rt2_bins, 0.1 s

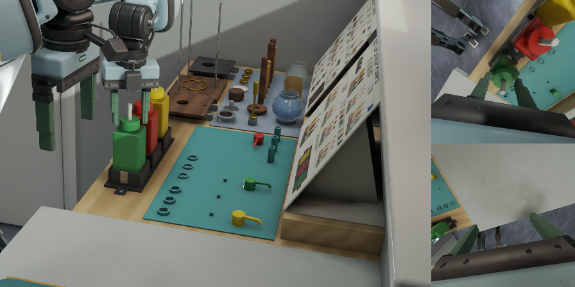R 443 -263 309, 0 0 -100, 0 -100 0, 110. L 362 142 148, 0 0 -100, 84 54 0, 51. Base. Camera 887 -1062 717, -24 87 -43, 95 30 6

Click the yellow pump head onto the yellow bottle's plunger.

0 128 128 128 128 128 128 0 128 128 132 128 128 128 138 128 128 128
